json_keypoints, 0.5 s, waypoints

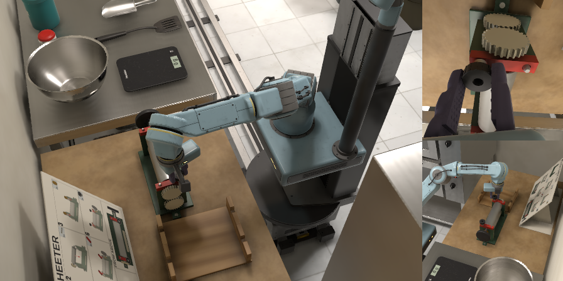R 569 314 154, 0 0 -100, 94 34 0, 28. Camera 659 1011 1197, -17 -59 -79, -95 30 -2
{"arm": {"points": [569.1, 313.4, 273.7, 546.3, 305.7, 153.7, 591.6, 321.8, 153.7]}}

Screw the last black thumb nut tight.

{"arm": {"points": [565.6, 297.1, 272.5, 552.7, 312.4, 152.6, 579.2, 282.8, 152.5]}}
